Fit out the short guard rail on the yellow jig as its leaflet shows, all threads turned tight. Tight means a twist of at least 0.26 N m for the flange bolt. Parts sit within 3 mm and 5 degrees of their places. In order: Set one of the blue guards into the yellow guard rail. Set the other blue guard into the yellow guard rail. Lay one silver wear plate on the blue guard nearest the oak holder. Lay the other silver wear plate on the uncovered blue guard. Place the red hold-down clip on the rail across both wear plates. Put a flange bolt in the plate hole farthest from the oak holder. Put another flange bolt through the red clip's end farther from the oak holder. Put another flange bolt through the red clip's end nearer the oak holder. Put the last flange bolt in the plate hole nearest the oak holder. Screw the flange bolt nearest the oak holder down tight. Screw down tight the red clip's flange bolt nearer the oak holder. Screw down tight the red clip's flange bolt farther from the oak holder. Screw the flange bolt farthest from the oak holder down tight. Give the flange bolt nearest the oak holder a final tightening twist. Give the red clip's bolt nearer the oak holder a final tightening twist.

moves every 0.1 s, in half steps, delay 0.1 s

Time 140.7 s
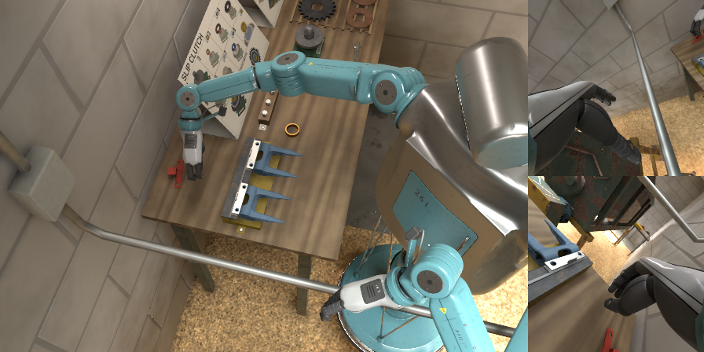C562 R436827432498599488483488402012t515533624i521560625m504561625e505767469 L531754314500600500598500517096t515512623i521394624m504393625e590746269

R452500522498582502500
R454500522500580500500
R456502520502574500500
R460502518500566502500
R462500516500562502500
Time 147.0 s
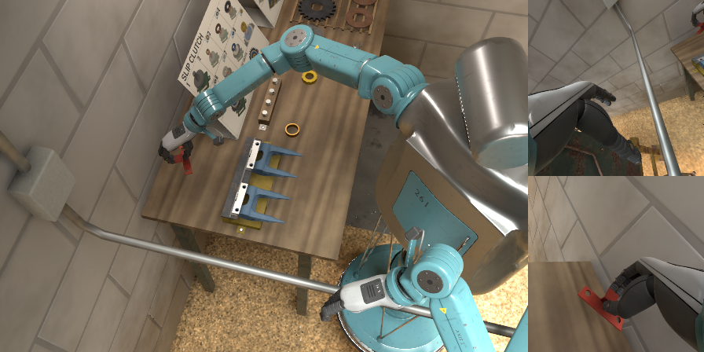C562 R422827443489599496407488466021t516528624i520564625m504564625e511757481 L531754314500600500598500517096t515512623i521394624m504393625e590746269

R538502496500448500500t499513496i500493498
R538498496500446500500
R542498494500440500500
R546498494498434500500
R548500494498432500500
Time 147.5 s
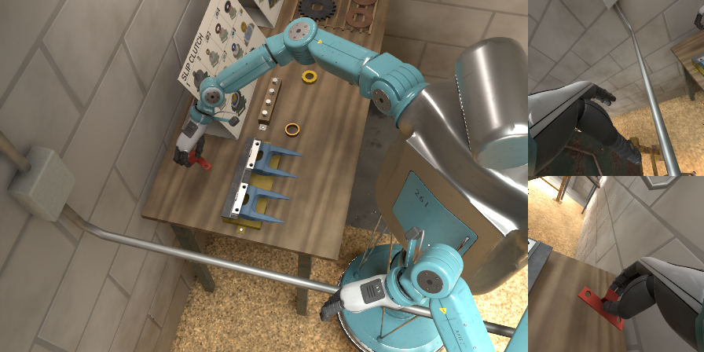C562 R433827442492599492435488425021t515528624i521564625m504564625e514756484 L531754314500600500598500517096t515512623i521394624m504393625e590746269

R548500494500432500500
R548500492502434500500
R548500492502434498500
R548500494502432498500
R548500494500432500500
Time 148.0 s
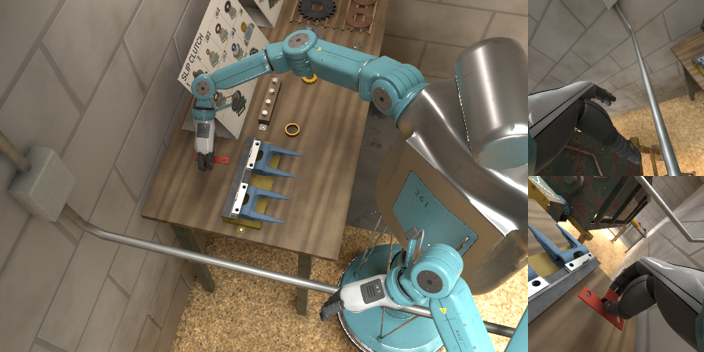C562 R446827439498599488492488401021t515528624i521564625m504564625e512763480 L531754314500600500598500517096t515512623i521394624m504393625e590746269

R548500492500432500500
R548500492502432498500
R548500492502434498500
R548500492502434500500e486498482
R548498492502432500500
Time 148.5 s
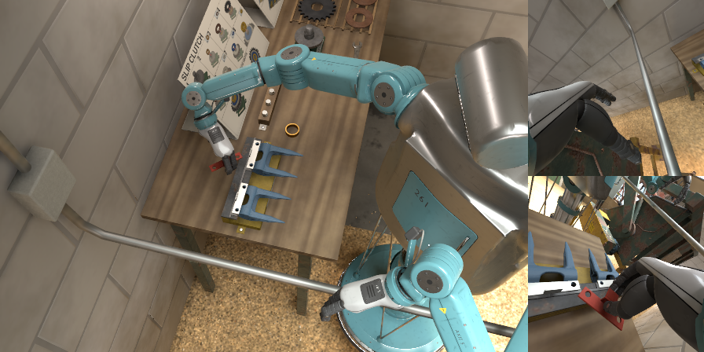C562 R459826437506599489552487415021t515528624i521564625m504564625e507766472 L531754314500600500598500517096t515512623i521394624m504393625e590746269

R548498492502432500500
R548500492500436500500
R544502492500442498500
R534512494502454498500
R524526496500468500500
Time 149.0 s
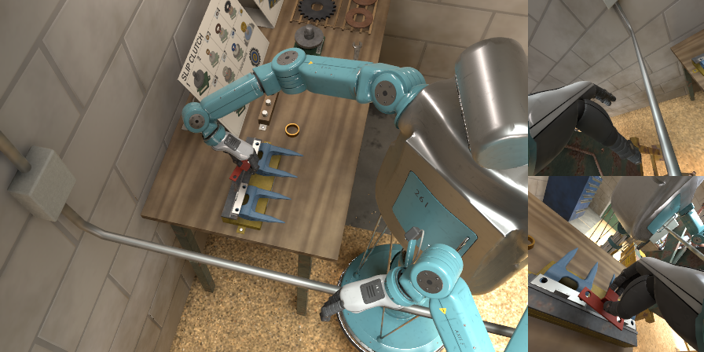C562 R472826435511599495591488460021t514528624i521564625m504564625e505766469 L531754314500600500598500517096t515512623i521394624m504393625e590746269

R512530498500484500500
R504524500
R500512500
R500504500500500500500
hold
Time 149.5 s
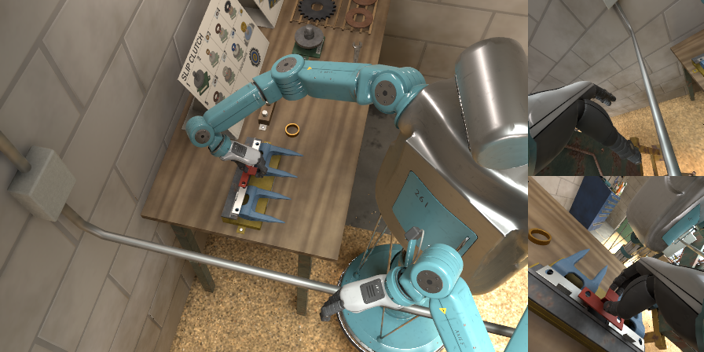C562 R475832434512599497596488474021t514528624i521564625m504564625e505769467 L531754314500600500598500517096t515512623i521394624m504393625e590746269

hold
hold
R498508498500498500500
R496516494
R498514496500498500500
R498510500
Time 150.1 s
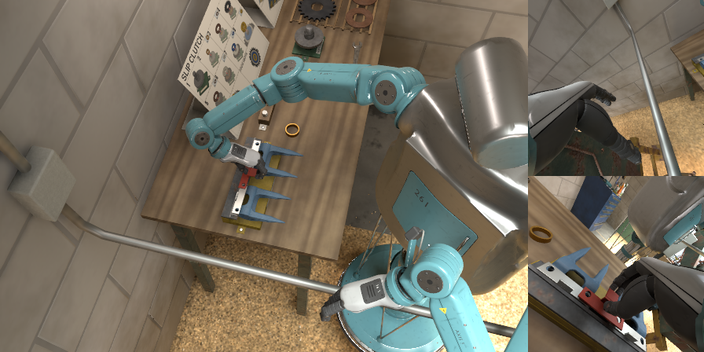C562 R475834434512599497596487475021t514528624i521564625m504564625e505771465 L531754314500600500598500517096t515512623i521394624m504393625e590746269

hold
hold
hold
Rt501510497i500494498m501496498
Rt500504499i500498499m500498499
